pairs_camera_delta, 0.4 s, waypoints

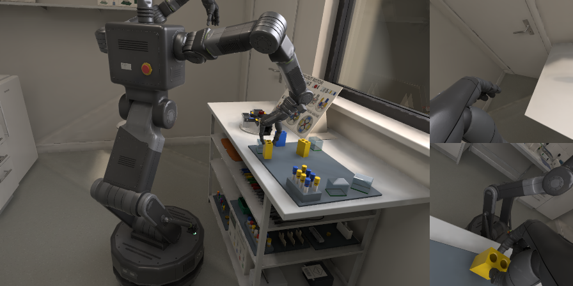R 217 -6 1134, -4 91 40, -100 -4 -1, 13, tips 15 27 124, 16 66 125, 7 44 70, -10 41 62, -21 40 55. L -12 -655 1527, -4 91 41, -41 36 -84, 96, tips 15 12 123, 21 -106 124, 4 -106 125, -13 -107 122, -28 -104 102. Base. Camera 1367, 4 -91 -41

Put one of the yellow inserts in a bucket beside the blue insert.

R: position x=+5 y=-77 z=-4 rotation rx=-0.1 ry=+7.5 rz=+3.2 grip=-13 thumb thumb_x=+1 thumb_y=+10 thumb_z=-2 index index_x=+1 index_y=-9 index_z=-3 middle middle_x=+0 middle_y=+0 middle_z=-5 ring ring_x=+0 ring_y=+0 ring_z=-4 little little_x=+0 little_y=+0 little_z=-2 | L: position x=-1 y=+0 z=+0 rotation rx=-0.1 ry=+0.0 rz=+0.0 | base forward=+0 left=+0 turn_left=+0.0
